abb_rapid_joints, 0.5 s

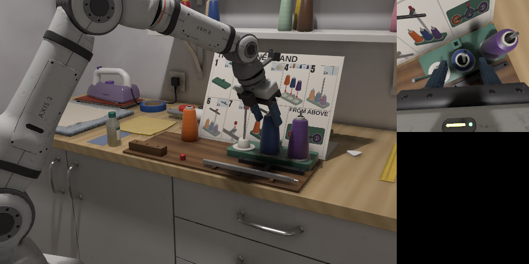R joints 41 26 85 3 40 -5, 576 -434 129, 38 -29 -88, -60 -80 0, 57. Torso joints 414. Camera -449 -511 421, 92 24 -31, 25 -97 -1
MoveAbsJ [40.6,25.8,85.4,2.6,40.1,-5.4], vmax, fine, tool0;
g_MoveTo 57.3;
Set_torso [414.2];

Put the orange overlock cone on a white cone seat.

MoveAbsJ [35.3,16.1,95.9,2.9,39.1,-6.0], vmax, fine, tool0;
g_MoveTo 63.3;
